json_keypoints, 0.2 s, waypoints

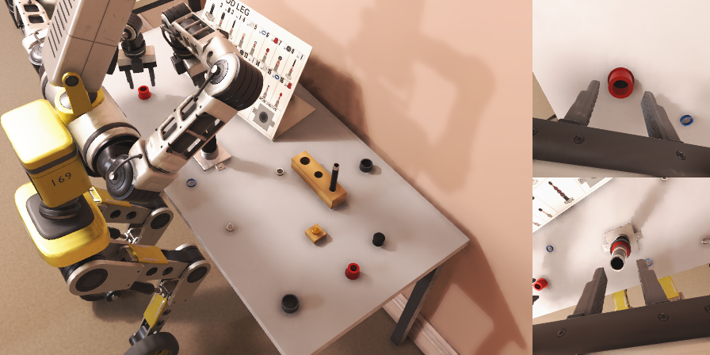R 328 -6 271, 15 -2 -99, -13 -99 0, 39. L 293 334 52, -1 0 -100, 92 -39 -1, 55. Base. Camera -117 -929 1186, 35 51 -78, 82 -57 0
{"right": {"points": [310.3, -3.5, 389.7, 331.7, 23.7, 271.0, 323.9, -35.0, 270.9]}, "left": {"points": [293.9, 333.8, 172.2, 327.0, 319.4, 51.8, 258.3, 348.7, 52.6]}, "base": [0.0, 0.0, 0.000]}

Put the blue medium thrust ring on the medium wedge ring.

{"right": {"points": [289.0, -17.9, 385.9, 308.4, 13.1, 266.9, 299.8, -52.4, 266.8]}, "left": {"points": [293.9, 333.5, 172.4, 327.1, 319.1, 52.0, 258.4, 348.5, 52.7]}}
